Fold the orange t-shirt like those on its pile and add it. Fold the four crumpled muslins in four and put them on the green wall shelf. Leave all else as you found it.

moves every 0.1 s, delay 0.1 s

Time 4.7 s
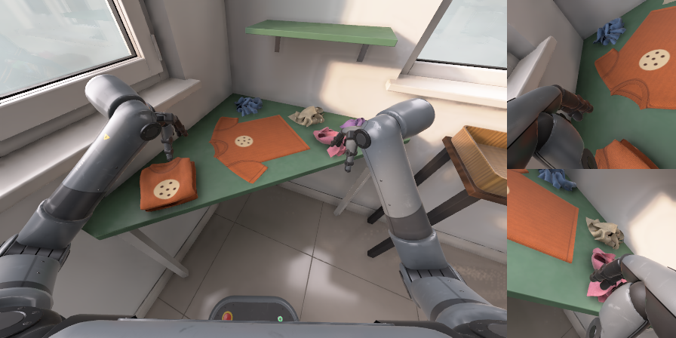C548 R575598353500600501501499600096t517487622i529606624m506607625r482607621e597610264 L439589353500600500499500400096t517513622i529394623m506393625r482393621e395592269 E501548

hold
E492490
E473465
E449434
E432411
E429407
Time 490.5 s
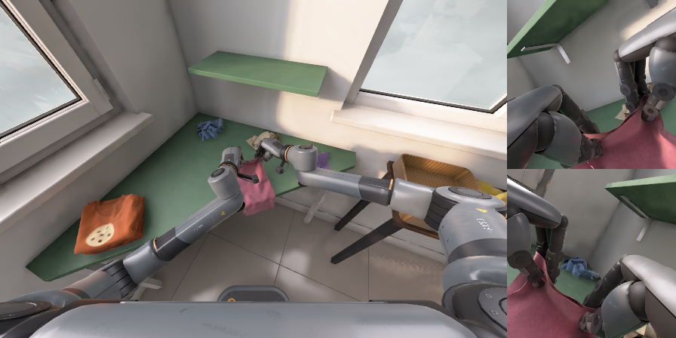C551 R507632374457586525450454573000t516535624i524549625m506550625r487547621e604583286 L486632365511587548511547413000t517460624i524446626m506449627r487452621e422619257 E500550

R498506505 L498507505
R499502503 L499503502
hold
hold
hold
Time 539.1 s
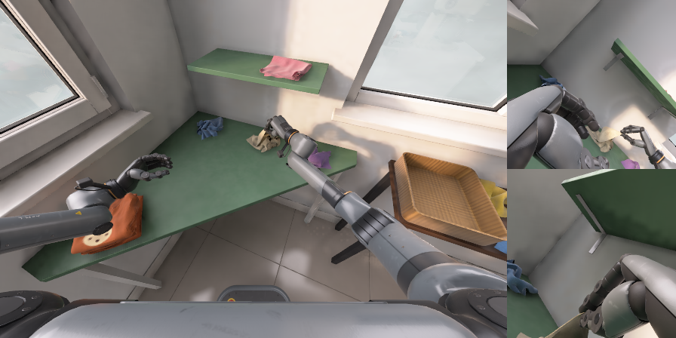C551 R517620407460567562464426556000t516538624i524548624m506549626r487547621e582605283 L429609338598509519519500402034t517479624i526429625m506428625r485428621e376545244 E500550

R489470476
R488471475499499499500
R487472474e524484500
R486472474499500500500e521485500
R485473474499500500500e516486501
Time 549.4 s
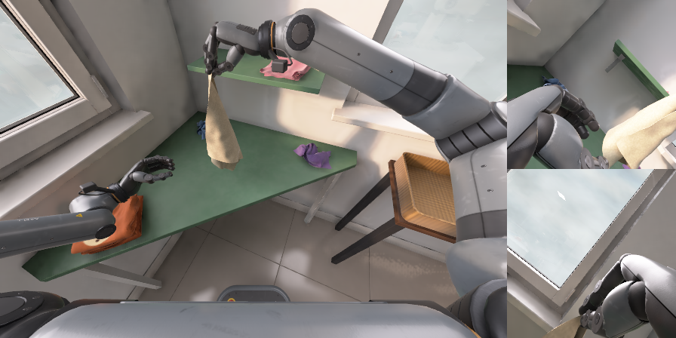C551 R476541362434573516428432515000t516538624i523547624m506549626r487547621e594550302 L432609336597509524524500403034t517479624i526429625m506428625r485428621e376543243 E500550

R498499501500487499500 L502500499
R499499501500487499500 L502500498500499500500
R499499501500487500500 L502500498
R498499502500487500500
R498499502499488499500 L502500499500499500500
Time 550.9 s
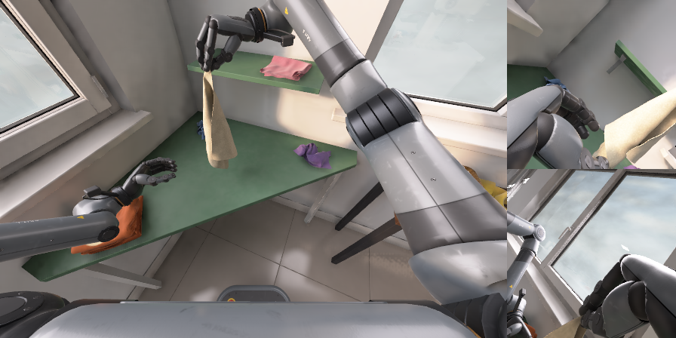C551 R473541363439575474431434470000t515539624i523547624m506549626r487547621e558547312 L434610335596509528528500404034t517479624i526429625m506428625r485428621e376543242 E500550

R500500500
hold
hold
hold
hold
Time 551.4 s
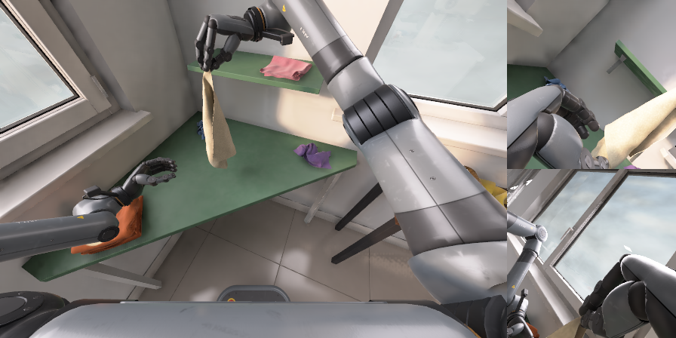C551 R473541363440576474431435470000t515539624i523547624m506549626r487547621e557546312 L434610335596509528528500404034t517479624i526429625m506428625r485428621e376543242 E500550

hold
hold
hold
hold
hold
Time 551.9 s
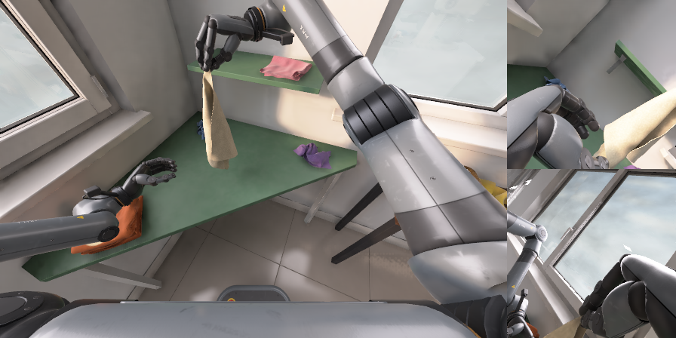C551 R473541363440576474431435470000t515539624i523547624m506549626r487547621e557546312 L434610335596509528528500404034t517479624i526429625m506428625r485428621e376543242 E500550

hold
hold
hold
hold
hold
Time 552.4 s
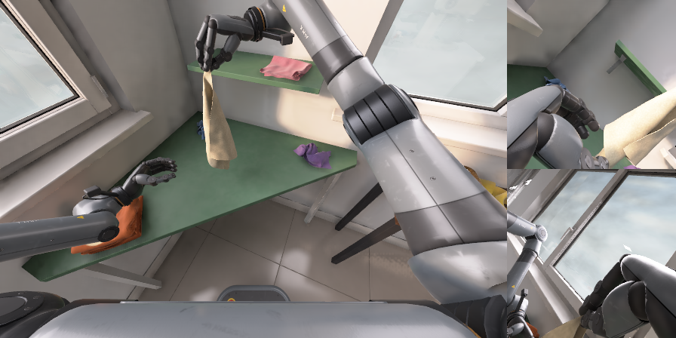C551 R473541363440576474431435470000t515539624i523547624m506549626r487547621e557546312 L434610335596509528528500404034t517479624i526429625m506428625r485428621e376543242 E500550

hold
hold
hold
hold
hold
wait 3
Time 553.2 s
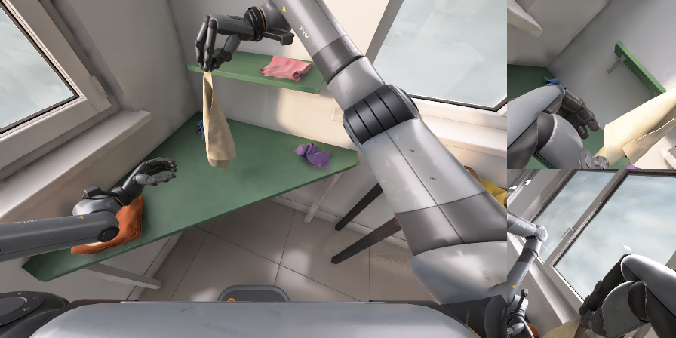C551 R473541363440576474431435470000t515539624i523547624m506549626r487547621e557546312 L434610335596509528528500404034t517479624i526429625m506428625r485428621e376543242 E500550

hold
hold
hold
hold
hold
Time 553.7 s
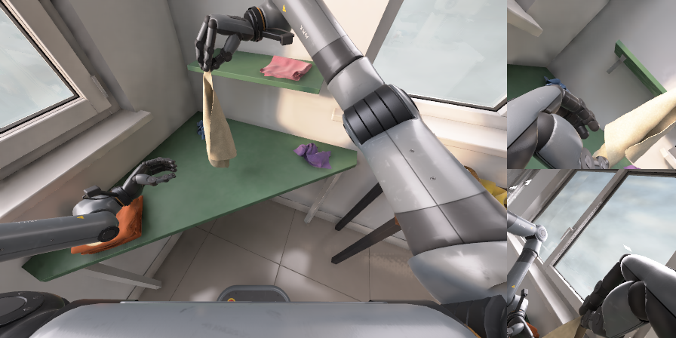C551 R473541363440576474431435470000t515539624i523547624m506549626r487547621e557546312 L434610335596509528528500404034t517479624i526429625m506428625r485428621e376543242 E500550

hold
hold
hold
hold
hold
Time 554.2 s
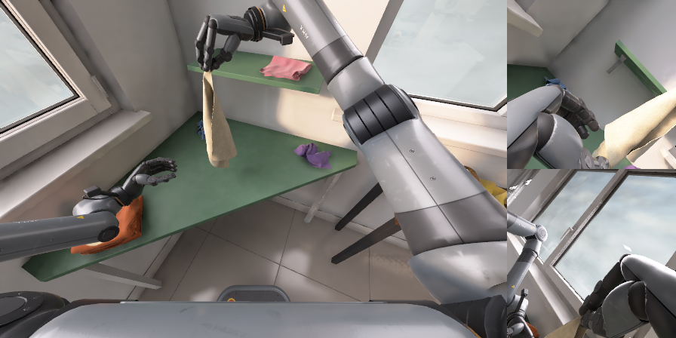C551 R473541363440576474431435470000t515539624i523547624m506549626r487547621e557546312 L434610335596509528528500404034t517479624i526429625m506428625r485428621e376543242 E500550

hold
hold
hold
hold
hold
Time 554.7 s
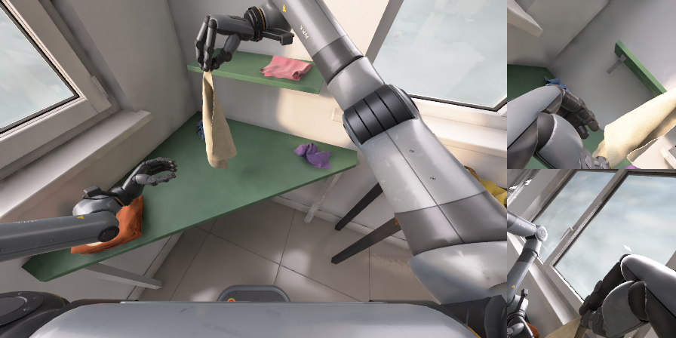C551 R473541363440576474431435470000t515539624i523547624m506549626r487547621e557546312 L434610335596509528528500404034t517479624i526429625m506428625r485428621e376543242 E500550

hold
hold
L504499500500499500500
L508499501500498500500
L513499503500496500500
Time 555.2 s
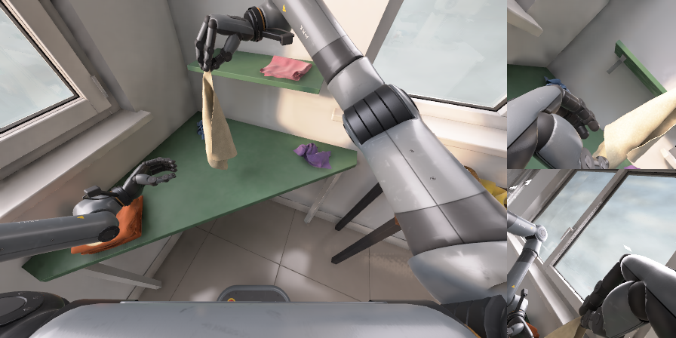C551 R473541363440576474431435470000t515539624i523547624m506549626r487547621e557546312 L436609335595509529529500404034t517479624i526429625m506428625r485428621e376543243 E500550

L516500504500495500500
L520499505500495500500
L523499506500494500500
L524499506500494500500
L523499505500494501500
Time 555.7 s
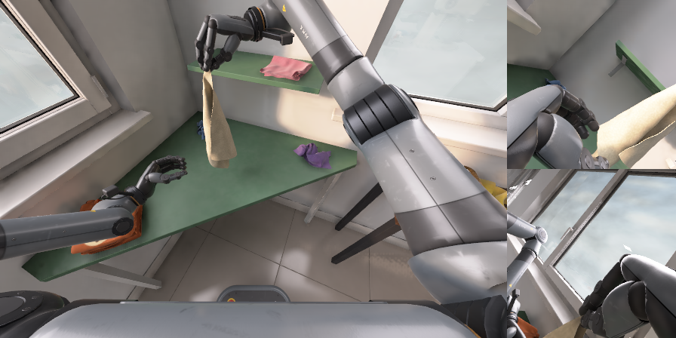C551 R473541363440576474431435470000t515539624i523547624m506549626r487547621e557546312 L445609338592508538538500408034t517479624i526429625m506428625r485428621e376546246 E500550

L524498505500494501500
L524499506500493500500
L524499506500493500500
L524499505500494500500
L521500504499495500500e504510517
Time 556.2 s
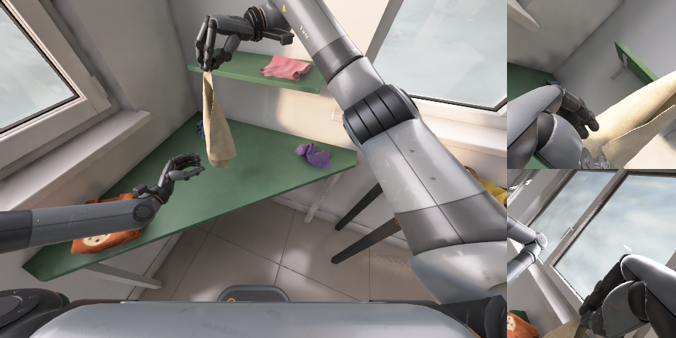C551 R473541363440576474431435470000t515539624i523547624m506549626r487547621e557546312 L458609341587508549549500413034t517479624i526429625m506428625r485428621e377553253 E500550

L518499504500495500500
L514499504500496500500
L510500502
L504500501
hold
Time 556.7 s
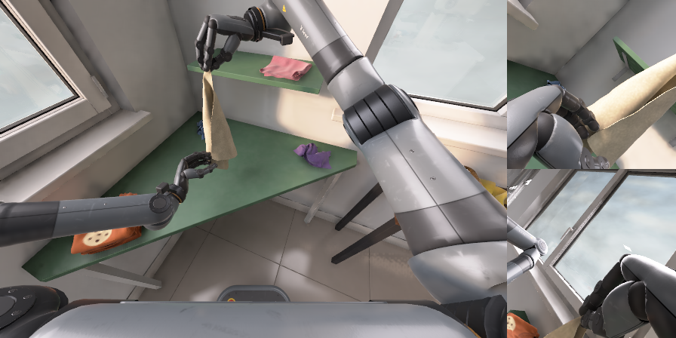C551 R473541363440576474431435470000t515539624i523547624m506549626r487547621e557546312 L465609343583509555555499416034t517479624i526429625m506428625r485428621e379557259 E500550

L500500500
hold
hold
hold
hold
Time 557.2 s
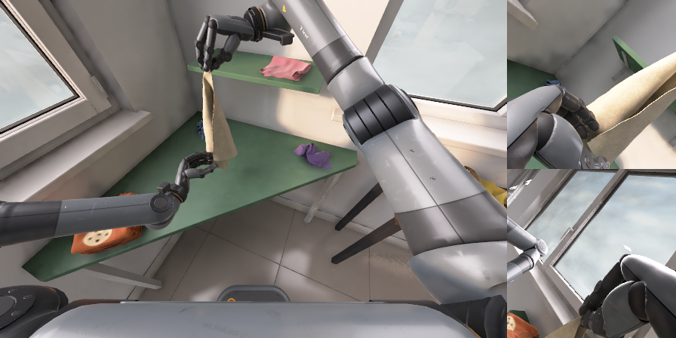C551 R473541363440576474431435470000t515539624i523547624m506549626r487547621e557546312 L466609344583509554555499416034t517479624i526429625m506428625r485428621e379557259 E500550

hold
hold
hold
hold
hold
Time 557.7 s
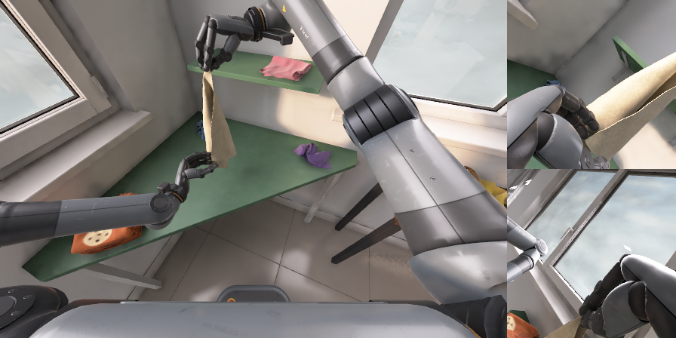C551 R473541363440576474431435470000t515539624i523547624m506549626r487547621e557546312 L466609344583509554555499416034t517479624i526429625m506428625r485428621e379557259 E500550

hold
hold
hold
hold
hold
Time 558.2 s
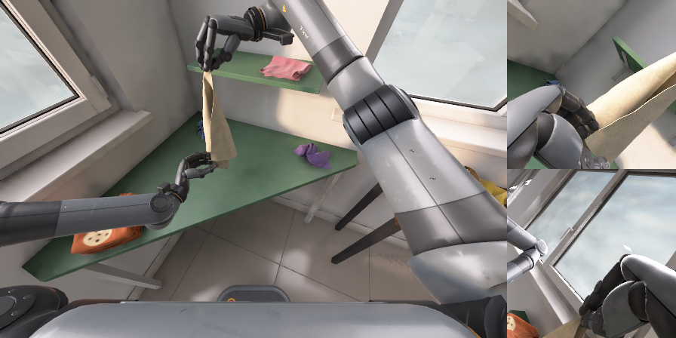C551 R473541363440576474431435470000t515539624i523547624m506549626r487547621e557546312 L465609344583509554555499416034t517479624i526429625m506428625r485428621e379557259 E500550

hold
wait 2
L501500502
L502500504
L504501506
L507502507
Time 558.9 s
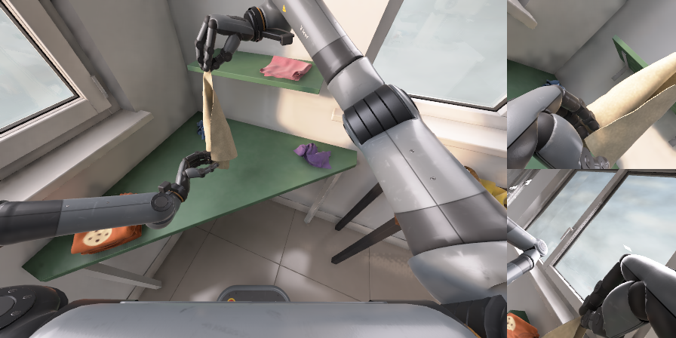C551 R473541363440576474431435470000t515539624i523547624m506549626r487547621e557546312 L466609345583509555555499416034t517479624i526429625m506428625r485428621e379558260 E500550

L509502507
L508501507
L507501504
L505501502
L503501501
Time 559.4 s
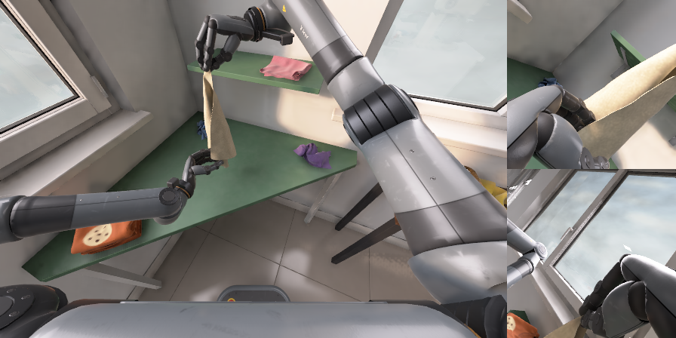C551 R473541363440576474431435470000t515539624i523547624m506549626r487547621e557546312 L470610348583509554555499416034t517479624i526429625m506428625r485428621e381561264 E500550

hold
hold
hold
L500499500
Lt500498500i500502500m500502500r500502500
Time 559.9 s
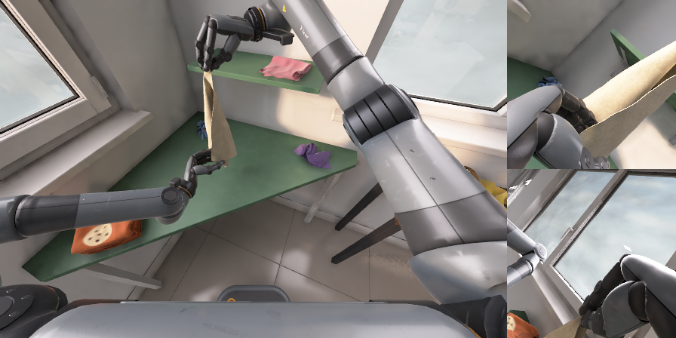C551 R473541363440576474431435470000t515539624i523547624m506549626r487547621e557546312 L470610348583509555555499416034t517479624i526429625m506428625r485428621e381561264 E500550

Lt500495500i500505500m500505500r500505500
Lm500505500
L499500501t500496500i500505500m500505500r500504500
Lt500496500i500505500m500505500r500504500
L499499501t500496500i500505500m500505500r500504500
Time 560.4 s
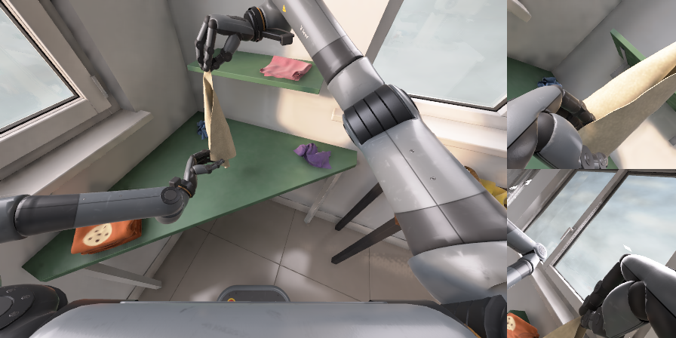C551 R473541363440576474431435470000t515539624i523547624m506549626r487547621e557546312 L470610349583509555555499416022t517473624i525435625m506435625r486434621e381561264 E500550

Lt500496500i499505500m500505500r500504500
L499500501t500496500i499505500m500505500r500504500
L498500501500499501500t500496500i499505500m500505500r500504500
L498500502t500496500i499506500m500505500r500505500
L499499501500500500500t500496500i499506500m500506500r500505500
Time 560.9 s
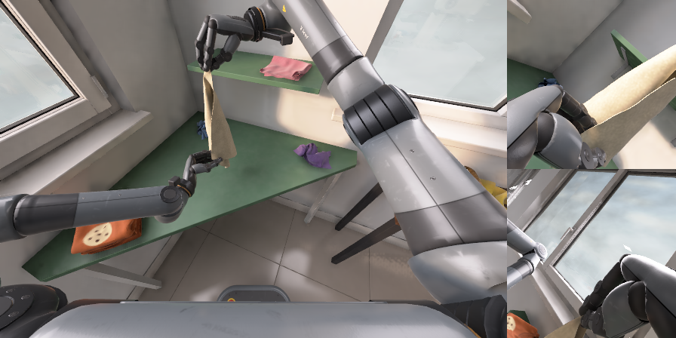C551 R473541363440576474431435470000t515539624i523547624m506549626r487547621e557546312 L469610349583509555556500417008t517467624i524443625m506442625r486441621e381561264 E500550

Lt500495500i499506500m500506500r500505500
L500500500t500495500i499506499m500506500r500505500
Lt500495500i499506499m500506500r500505500
Lt500495500m500505500r500505500
Lt500494500r500505500
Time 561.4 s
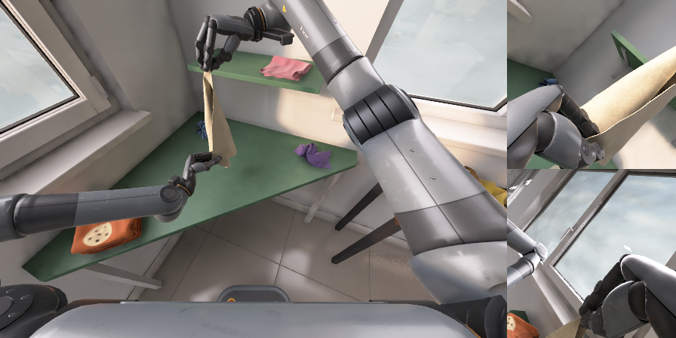C551 R473541363440576474431435470000t515539624i523547624m506549626r487547621e557546312 L469610350583509555555500417000t517463624i524448625m506451625r487448621e381561264 E500550

Lt500495499i500503499r500504500
Lt501487496i499509497m500504498
Lt503476490i499516493m500508495
Lt504468485i498520491m500510494
hold
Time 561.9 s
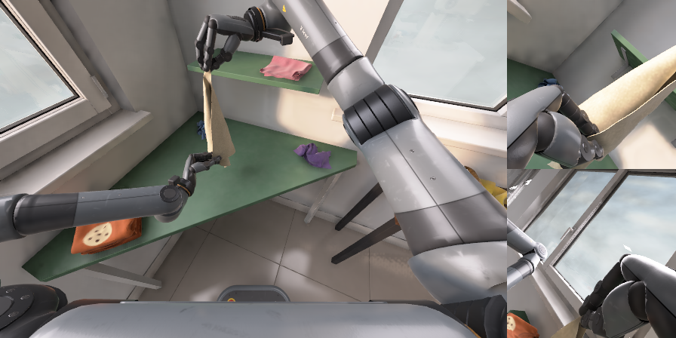C551 R473541363440576474431435470000t515539624i523547624m506549626r487547621e557546312 L469610350583509555555500417000t516460624i524450625m506452625r487452621e381561264 E500550

hold
Lt505471486
hold
hold
hold
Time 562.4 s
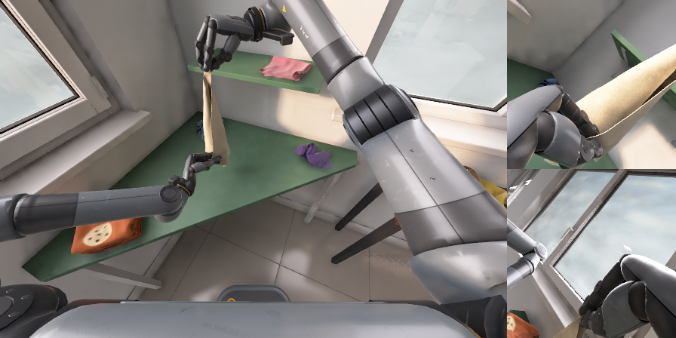C551 R473541363440576474431435470000t515539624i523547624m506549626r487547621e557546312 L469610350583509555555500417000t516459624i524450625m506452625r487452621e381561264 E500550

hold
hold
hold
hold
hold
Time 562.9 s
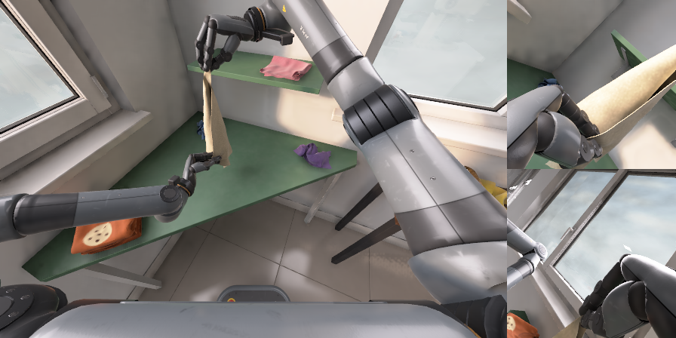C551 R473541363440576474431435470000t515539624i523547624m506549626r487547621e557546312 L469610350583509555555500417000t516459624i524450625m506452625r487452621e381561264 E500550

hold
hold
Le501497503
Le503492508
Le503485512
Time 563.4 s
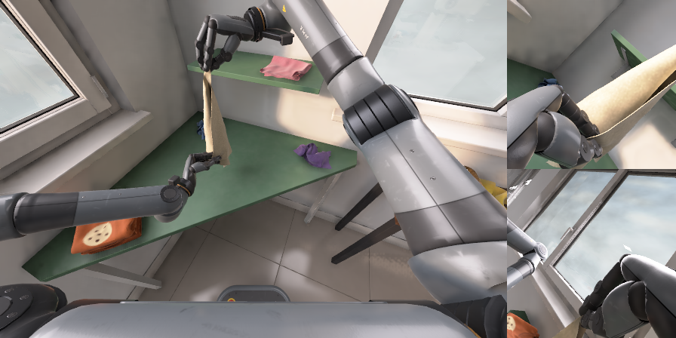C551 R473541363440576474431435470000t515539624i523547624m506549626r487547621e557546312 L469610350583509555555500417000t516459624i524450625m506452625r487452621e381559265 E500550

Le505484514
Le505484514
Le507485515
Le509484516
Le510483516
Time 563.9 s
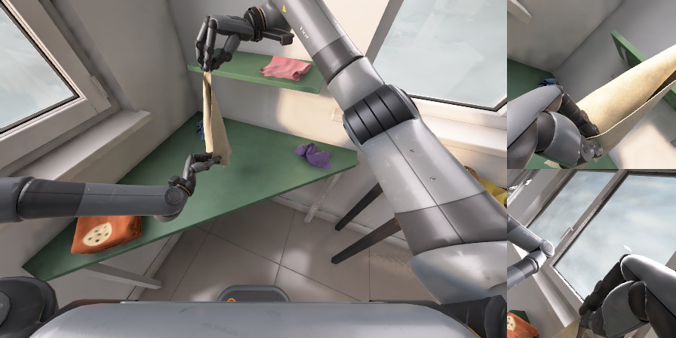C551 R473541363440576474431435470000t515539624i523547624m506549626r487547621e557546312 L469610349583509555555499417000t516459624i524450625m506452625r487452621e385551273 E500550

L500499500e510484515
Le511484515
L499499500501500501500e512484515
R503500499500502500500e511503500 L498499501501501502500e509489509
R506500500500505501500e520507500 L496498502501501504500
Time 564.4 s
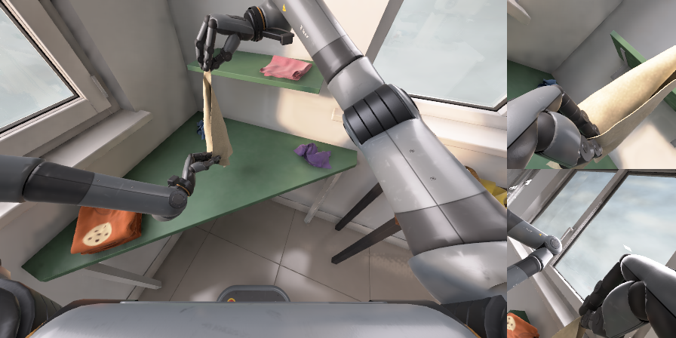C551 R473541363440576475430435471000t515539624i523547624m506549626r487547621e558546312 L469609350583509555555501416000t516459624i524450625m506452625r487452621e390542280 E500550

R509501499499509501500 L493497502502502507500
R511503499498511501500 L490496503503503509500
R514503498498514501500 L488493504504503511500
R516504498498516501500 L487491505505503512500
R516505498499516501500 L486491505505503512500
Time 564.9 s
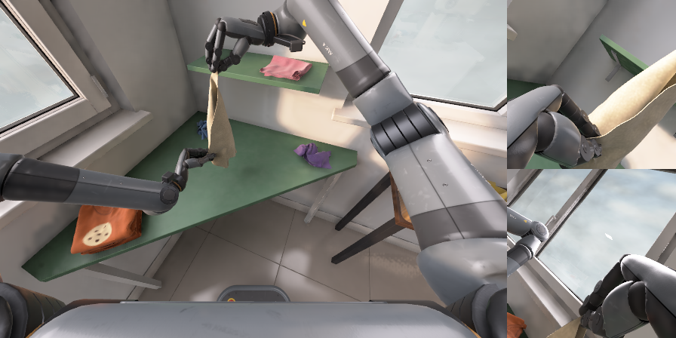C551 R480542363434574487427433489000t515539624i523547624m506549626r487547621e578555309 L463607351583521551549515414000t516459624i524450625m506452625r487452621e387538275 E500550

R516506498499516501500 L485490505505504513500
R516507498498516501500e538502483 L485489505504504513500
R516507498498515500500e535498482 L485488506504503512500
R516508498498515500500 L485487506505503512500e497488486
R517510498498516500500 L484486506505503513500
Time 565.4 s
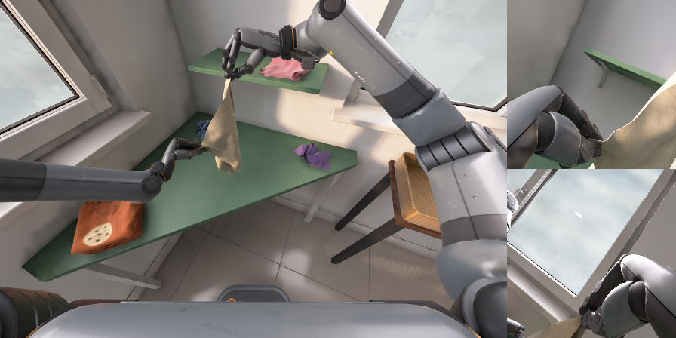C551 R488546364432573505428432512000t515538624i523547624m506550626r487547621e597557300 L455602354580536548538532413000t515459623i524450625m506452625r487452621e384532266 E500550

R518512497498517500500 L484484507504503513500
R518513496498516500500 L484483507504503512500
R517515497498516500500 L484481507505504513500
R516516498499516500500 L485481506504504512500
R513513500499514501500 L488484505503503510500
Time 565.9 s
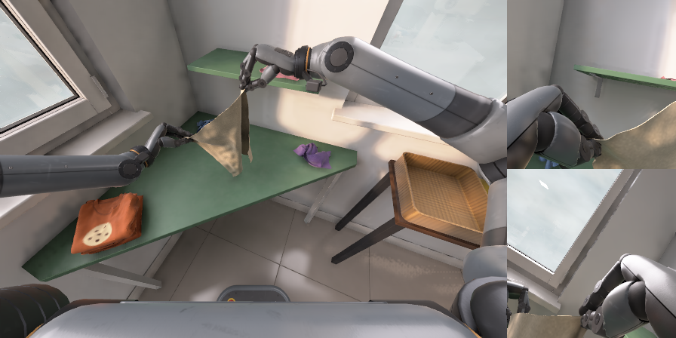C551 R498553363436573523435433536000t515538624i523547624m506550626r487547621e612548287 L446593358573551547522547414000t515458623i524450625m506452625r487452621e381529255 E500550

R509509499499510501500e510475485 L492488504503502507500
R507507499499508501500e506488490 L495490504503502506500
R505507498499507501500e505507494 L496490504502502506500
R504511497499510501500e506537497 L495487505503502509500
R505513497499514501500e503558497 L495481506504502512500
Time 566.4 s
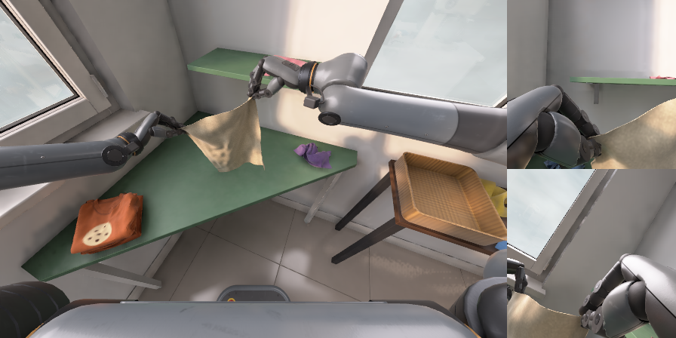C551 R502558362440573532443433547000t515539624i523547624m506549626r487547621e616548282 L443587360567558547512553416000t515458623i524450625m506452625r487452621e381528249 E500550

R508514499499516501500e498562496 L496479506505502514500
R508515500498517501500e495553495 L496476505505502515500
R507516500498518500500e493542496 L496476505505502515500
R506516499499518500500 L496477505505503514500
R504514499499517500500 L498480506505504513500
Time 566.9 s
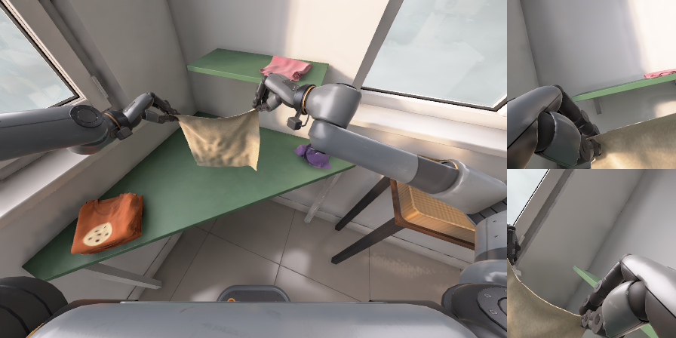C551 R506567362451574547461434564000t515539624i523547624m506550626r487547621e614574280 L440575364551570550493562421000t515458623i524450625m506451625r487452621e381526245 E500550

R503512500499516501500 L499484506504505512500
R501509498499515501500 L500490507502506509500
R499506496500513502500 L500496507501506506500
R498504495501511502500 L499500507500506504500
R498503493501508502500 L500500506501505503500
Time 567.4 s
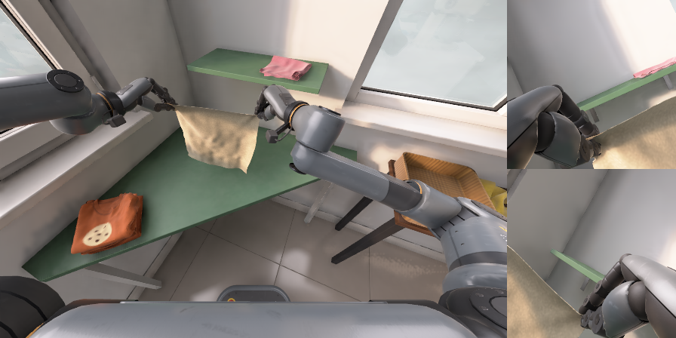C551 R506571361462573557481434572000t515539624i523547624m506550626r487547621e606587281 L440571367546575548476562426000t515458623i524450625m506451625r487452621e381524248 E500550

R497502491501506502500 L501500505501504501500e496513504
R497502490501505501500 L501500503500504501500e496514503
R497501490501505501500 L500501503500503501500e497512504
R496501490501505502500 L501500504501503501500
R494502486502506503500 L501500506501505501500
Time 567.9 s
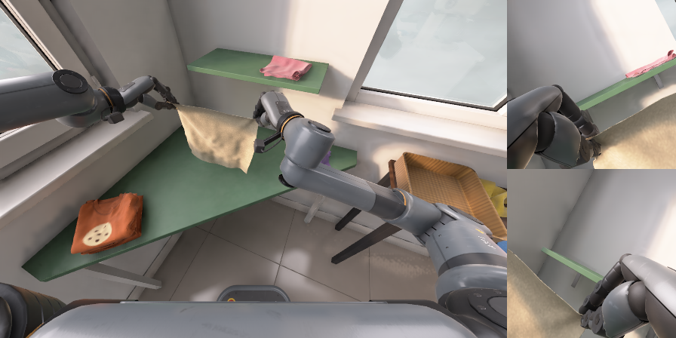C551 R505572356466570562491432572000t515539624i523547624m506550626r487547621e602592280 L440571369547576545469562428000t515458623i524450625m506451625r487452621e380530250 E500550

R490502474504510505500 L502502509501508502500
R486503464505513507500e473525500 L503503511501510503500e499518517
R483503461505514508500e466525502 L503503510502512503500
R482503462505515508500e461523503 L503504509501512503500
R482503467504515507500e457519505 L505502508501511503500e502517518
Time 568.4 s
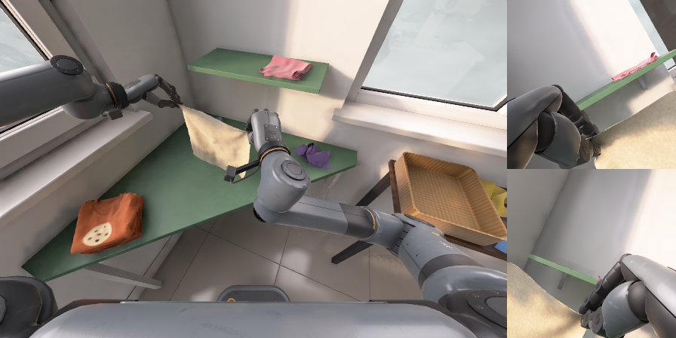C551 R498573338473560575516426565000t515539624i523547624m506550626r487547621e588605280 L441573374551577538453562436000t515458623i524450625m506451625r487452621e380538259 E500550

R482504471504514507500 L506503507501511503500e502521515
R480504473504514507500e450519497 L508503506501511503500e504519516
R478504475503514506500e446522489 L510502506502510504500e506516517
R477504475503514506500e445519484 L512502505502510504500e507517518
R477503476504514507500e451511487 L512502504501510503500e507516517
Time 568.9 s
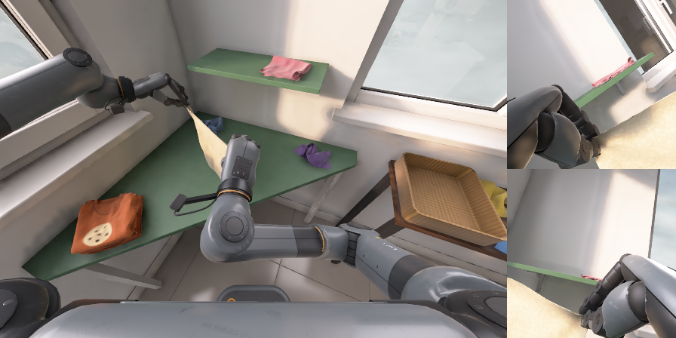C551 R487575324487552585541425552000t515539623i523547624m506550626r487547621e561614277 L446575377553580529438559449000t515458623i524451625m506450626r487452621e382548268 E500550

R479503480503512506500 L512502503501509503500
R481502484502510505500 L512502502501508503500
R486501488502507504500 L509501501501506502500
R491501492501505502500e485496500 L506501501500504501500
R496501496e494497502
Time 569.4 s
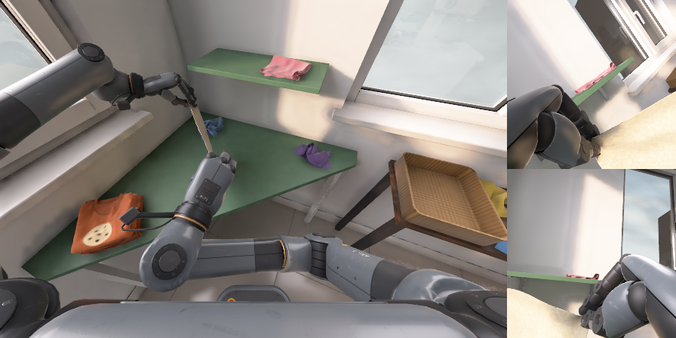C551 R479576316497547588555427540000t515539623i523547624m506550626r487547621e544615274 L451576378553582523430557458000t514458623i524451625m506450626r487452621e386552275 E500550

hold
hold
hold
hold
hold
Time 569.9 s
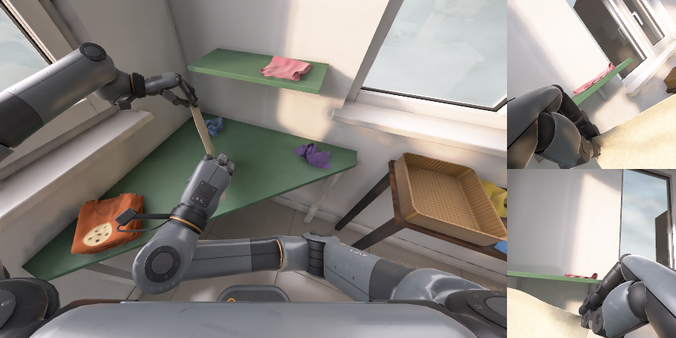C551 R478576315498547588556427540000t515539623i523547624m506550626r487547621e544614274 L451576378553582523429557458000t514458623i524451625m506450626r487452621e386552275 E500550

hold
hold
hold
hold
hold
